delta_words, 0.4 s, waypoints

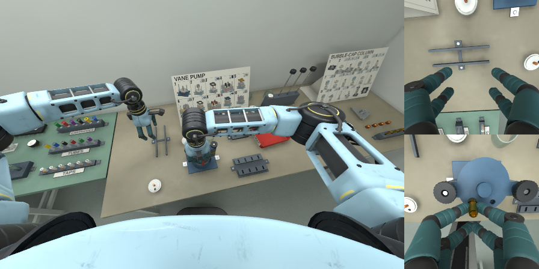R -15 505 223, 2 100 2, 98 -3 21, 5, tips 19 -9 128, 19 13 130, -19 5 130, -19 -4 130. L -237 507 351, 0 100 0, 13 0 -99, 59, tips 18 38 131, 19 -37 131, -19 -38 131, -19 38 131. Base. Head 0 57. Camera 1448, 0 84 54, 100 0 0

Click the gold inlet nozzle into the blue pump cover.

R up 5 away 1 tipnear 1 close 5t500529482i500456463m500459461r500541459 L down 1 away 2 tipaway 0 open 1t500500500i500500500m500500500r500500500 B500500500 E500500
